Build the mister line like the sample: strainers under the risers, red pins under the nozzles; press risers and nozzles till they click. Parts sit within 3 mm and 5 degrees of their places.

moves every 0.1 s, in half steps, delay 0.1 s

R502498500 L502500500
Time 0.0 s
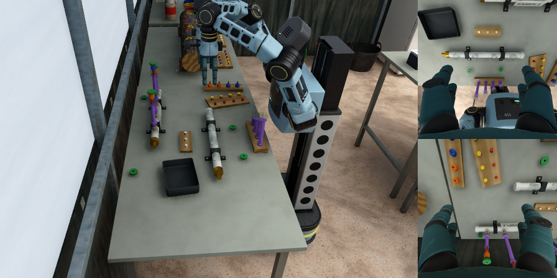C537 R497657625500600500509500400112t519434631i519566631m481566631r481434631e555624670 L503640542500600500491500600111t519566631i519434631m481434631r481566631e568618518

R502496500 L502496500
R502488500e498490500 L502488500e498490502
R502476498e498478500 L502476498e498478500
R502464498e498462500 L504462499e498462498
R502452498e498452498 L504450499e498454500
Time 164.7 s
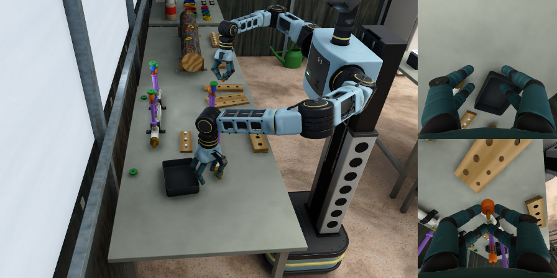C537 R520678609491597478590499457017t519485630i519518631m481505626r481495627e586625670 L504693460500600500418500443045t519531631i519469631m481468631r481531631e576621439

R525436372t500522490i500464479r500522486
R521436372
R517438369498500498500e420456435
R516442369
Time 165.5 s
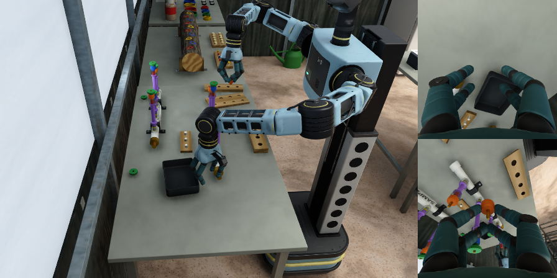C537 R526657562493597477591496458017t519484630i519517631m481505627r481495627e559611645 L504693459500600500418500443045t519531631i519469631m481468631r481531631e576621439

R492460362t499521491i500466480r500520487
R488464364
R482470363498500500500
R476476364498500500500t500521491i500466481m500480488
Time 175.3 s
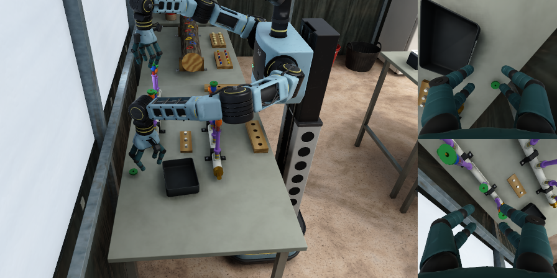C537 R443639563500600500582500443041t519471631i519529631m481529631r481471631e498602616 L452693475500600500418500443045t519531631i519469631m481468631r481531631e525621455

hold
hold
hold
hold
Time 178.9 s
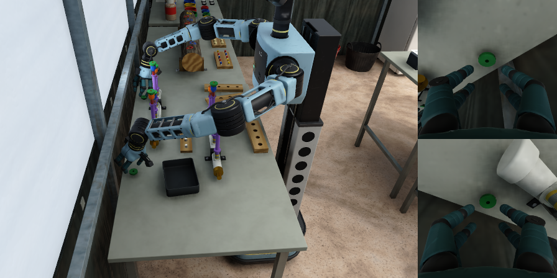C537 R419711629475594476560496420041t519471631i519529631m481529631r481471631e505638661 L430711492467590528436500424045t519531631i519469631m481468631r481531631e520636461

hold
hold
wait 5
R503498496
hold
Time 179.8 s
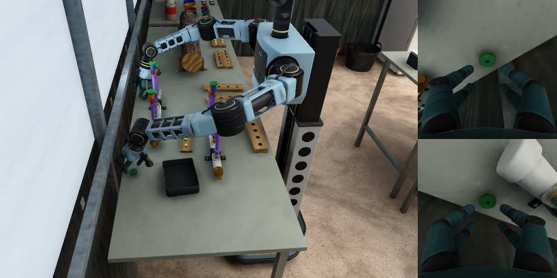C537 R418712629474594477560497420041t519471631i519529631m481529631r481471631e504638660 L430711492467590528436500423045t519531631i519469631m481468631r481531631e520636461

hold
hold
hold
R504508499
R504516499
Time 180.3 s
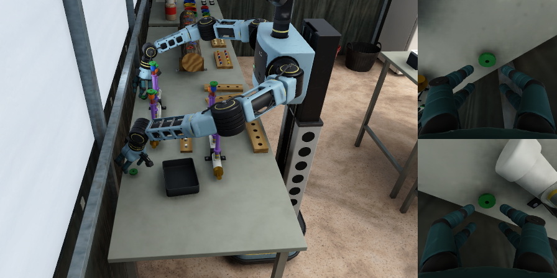C537 R418712629474594477560497420041t519471631i519529631m481529631r481471631e504638660 L430711492467590528436500423045t519531631i519469631m481468631r481531631e520636461

R504522499
R502522500t500504500i500495500m500495500r500505500
R502516500
R502510500t500505500i500495500m500495500r500505500
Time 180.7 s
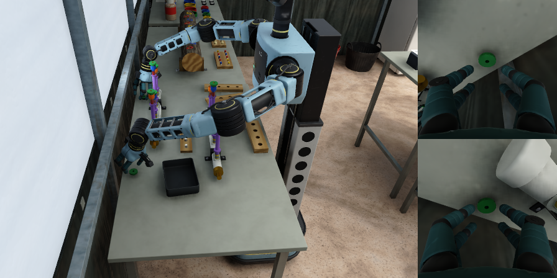C537 R418716628474594477560496420037t519473631i519527631m481527631r481473631e504640659 L430711492467590528436500423045t519531631i519469631m481468631r481531631e520636461

Ri500495499m500495499r500505499
Rt500513496i500480493m500480493r500520493
Rt500504499i500493498m500493498r500507498
R504496501t500509498i500487497m500489497r500511497
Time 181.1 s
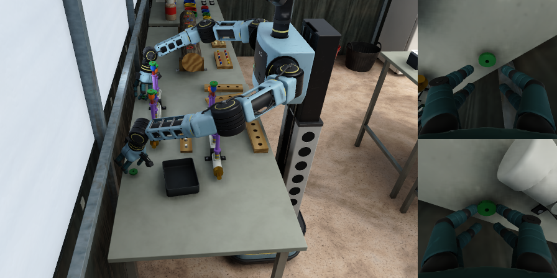C537 R418717628474594477560497420026t519478630i519520630m481514628r481485628e504640659 L430711492467590528436500423045t519531631i519469631m481468631r481531631e520636461

R504486501t500509497i500486495m500494498r500506498
R507472505500498500500t500507498i500490497m500498499r500502499
R517452517498490502500t500504499i500493498m500504501r500496501
R533438532494482501500t500502500i500495499m500507503r500493503
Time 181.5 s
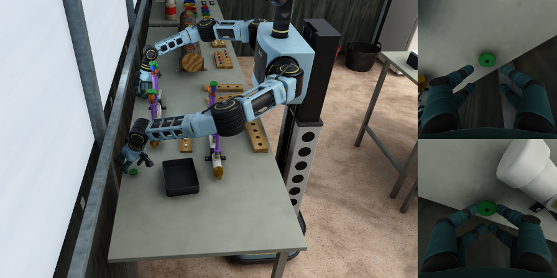C537 R419714629474594477560497420026t519478630i519521630m481509627r481491627e504639659 L430711492467590528436500423045t519531631i519469631m481468631r481531631e520636461

R553426542492472501500t500501500i500497499m500507503r500492503
R572424541492466501500t500501500i500498499m500506502r500494502
R586426530492462501500t500501500i500499500m500505501r500495501
R595430513494462501500m500504501r500496501
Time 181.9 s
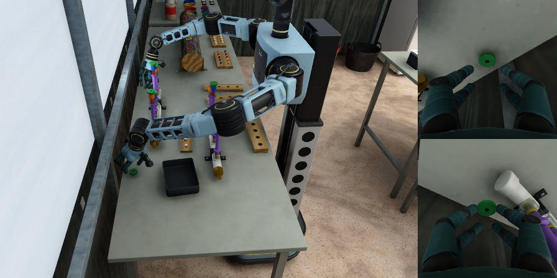C537 R427702635478593469572495431028t519477631i519522630m481517630r481483630e511635670 L430711492467590528436500424045t519531631i519469631m481468631r481531631e520636461

R603434492494460501500i500499500
R606436474496460499500i500496499m500499500r500501500
R607440458498460500500t500502500
R605442446500460498500t500503499i500494499m500497499r500503499
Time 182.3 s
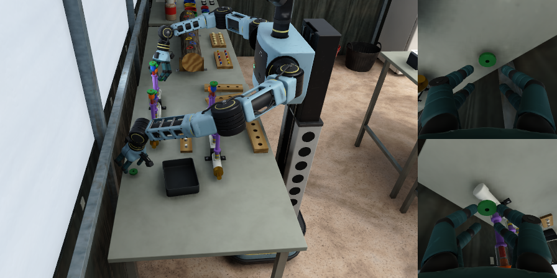C537 R444691634484591463586494449029t519477631i519522631m481519630r481481630e523631680 L430711492467590528436500423045t519531631i519469631m481468631r481531631e520636461

R605444436500460498500i500495499
R603446425500462498500i500497499m500499500r500501500
R602448419500462500500t500502500i500497500m500501501r500499501e515486509
R599448414500462500500i500498500e506484501
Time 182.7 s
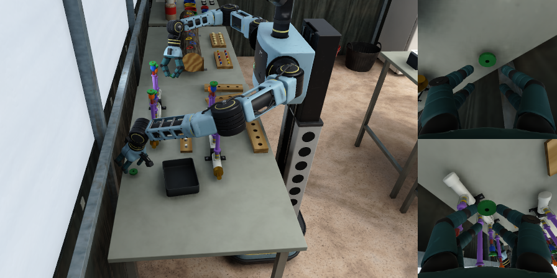C537 R462682623493592461595494469028t519478631i519522631m481517630r481483630e531629685 L430711492467590528436500423045t519531631i519469631m481468631r481531631e520636461

R598448410500462500500m500502501r500498501e493486495
R596452406502462498500t500501500e481486491
R595452403502464498500
R593454401502464498500m500501500
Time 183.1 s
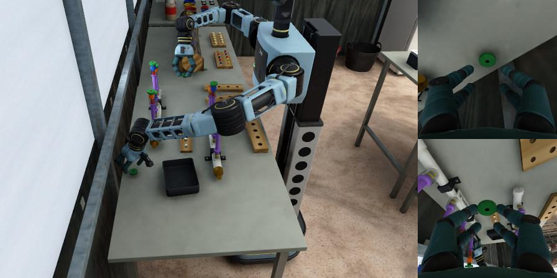C537 R478674608500592461599495489029t519477631i519522631m481519631r481481631e531627685 L430711492467590528436500423045t519531631i519469631m481468631r481531631e519636462

R591454399502464500500r500499500
R589456398502464500500
R587458400502464500500i500498500
R582460405502466500500
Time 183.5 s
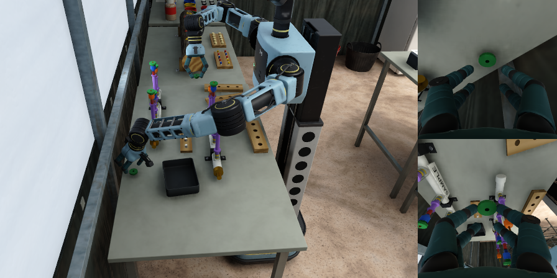C537 R493666592507593464599496510029t519477631i519522631m481519631r481480631e524624681 L430711492467590528436500423045t519531631i519469631m481468631r481531631e520636462

R572466413502470500500e435470442
R562472424500474502500i500498499
R551480440500478500500
R541488454500482500500
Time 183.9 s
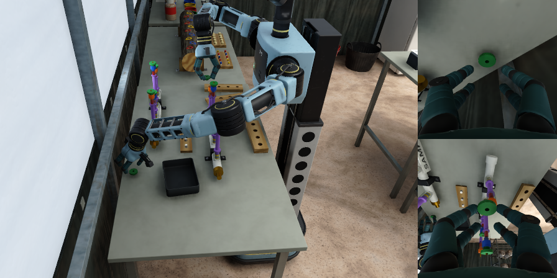C537 R504661577512594467596497526029t519477631i519522631m481520631r481480631e513619671 L430711492467590528436500423045t519531631i519469631m481468631r481531631e520636461

R528498470500488500500
R515504484500492500500
hold
hold
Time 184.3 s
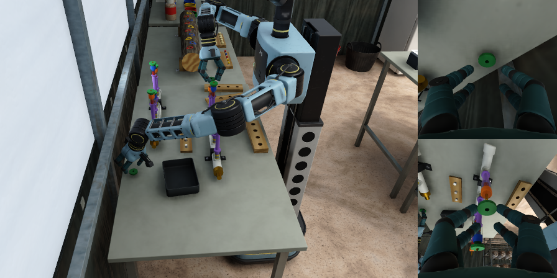C537 R508661572514594469594497533029t519477631i519522631m481520631r481480631e508617666 L430711492467590528436500423045t519531631i519469631m481468631r481531631e520636461

R504500501
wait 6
R502500502
hold
hold
hold
R502506500502500502500 L502510500
R500512502 L504520499
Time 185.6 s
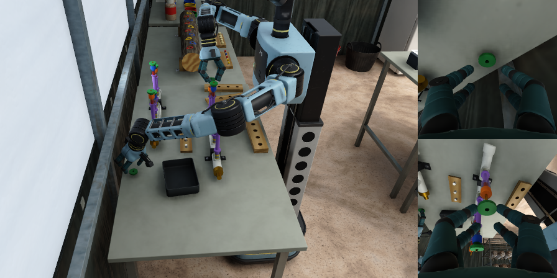C537 R509661573515594469594497534029t519477631i519522631m481520631r481480631e508617666 L430711492467590528436500423045t519531631i519469631m481468631r481531631e520636461

R502516502502500502500 L504526499
R502518500 L504524501t500495500i500506500m500505500r500495500
R502520500 L502518500
R502522500 L502510502t500495500i500506500m500506500r500495500
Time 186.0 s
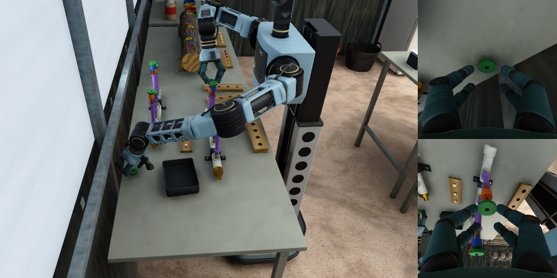C537 R508663573514594469594497534029t519477631i519522631m481520631r481480631e508618665 L430715491467590528436500424043t519530631i519470632m481469631r481530631e519638462

R502520502 Lt500495500i500505500m500506500r500495500
R502516502t500501500 Lt500496499i500507498m500507498r500494499
R502510500t500501500i500499500 Lt500487496i500520493m500520493r500481494
R502506500t500499500i500501500m500501500r500499500 L504498501t500497499i500504499m500504499r500497499
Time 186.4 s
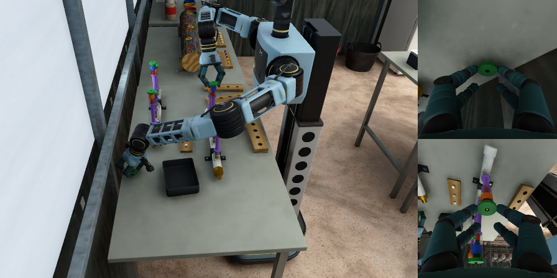C537 R508667573514594469594497534029t519477631i519522631m481520631r481480631e508620666 L430716491467590528436500423030t519524631i519477631m481476631r481524631e519639463

Rt500497500i500504500m500504500r500496500 L514490502500506500500t500494499i500507498m500505499r500496499
Rt500494500i500506500m500506500r500494500 L526478505500512500500t500493498i500510497m500503500r500498500
R502496502502500502500i500506500m500508500r500493500 L550460507500522500500t500495499i500508498m500501500r500499500
R502494502504500503500 L572444509500530500500t500497500i500506499m500498501r500502501
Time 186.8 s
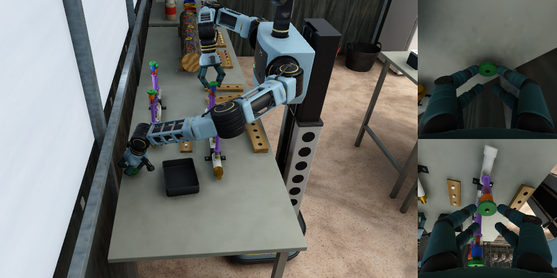C537 R508668573514594469594497534035t519474631i519525631m481523631r481477631e508620666 L432715492467590529434500425027t519522631i519479631m481486629r481515629e520638461

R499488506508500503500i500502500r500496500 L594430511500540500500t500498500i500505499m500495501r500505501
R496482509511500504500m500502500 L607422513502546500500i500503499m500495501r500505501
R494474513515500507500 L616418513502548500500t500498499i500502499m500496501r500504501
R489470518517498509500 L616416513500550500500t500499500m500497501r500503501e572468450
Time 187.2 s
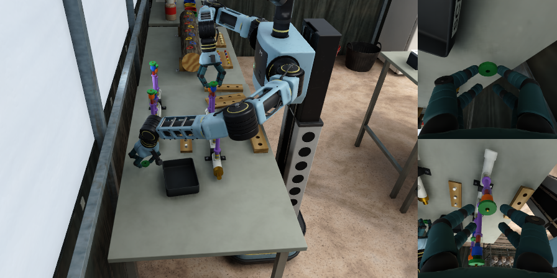C537 R508666574512595473594498534042t519471631i519529631m481528631r481471631e507619665 L446705494473590534420499440028t519523631i519479631m481483629r481518629e530632451

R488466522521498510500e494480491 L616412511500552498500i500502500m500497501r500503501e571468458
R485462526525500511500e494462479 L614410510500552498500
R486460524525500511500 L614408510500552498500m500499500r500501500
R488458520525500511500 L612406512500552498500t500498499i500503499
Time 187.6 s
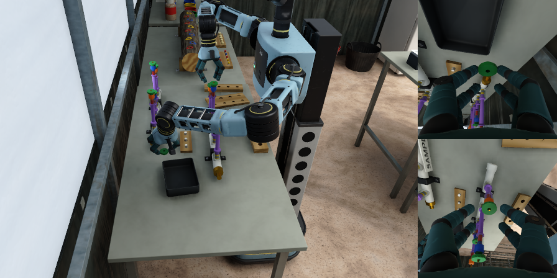C537 R505661577507598484594499534042t519471631i519529631m481529631r481471631e506614662 L465691495483590540406499465029t519523631i519478631m481480630r481521630e543627443

R494464513521500510500 L610406512500552498500
R496468509517500509500 L609406514500552498500
R499476506511500506500 L609406516501552496500t500497500i500504500m500502500r500498500
R501484504509500504500 L607406517500552498500t500495499i500508498m500506499r500494499
